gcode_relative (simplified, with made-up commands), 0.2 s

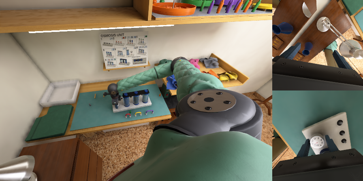R 638 -300 71, 0 0 -100, 78 -63 1, 51. L 470 496 513, 0 0 -100, 0 -100 0, 110. Base. Head -43 46. Camera 119 -53 839, 50 -47 -73, -68 -73 0

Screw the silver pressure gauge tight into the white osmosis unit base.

T1 G91 G1 X-0.1 Y-0.1 Z-0.3 A0.1 B0.2 C24.0 S51.4
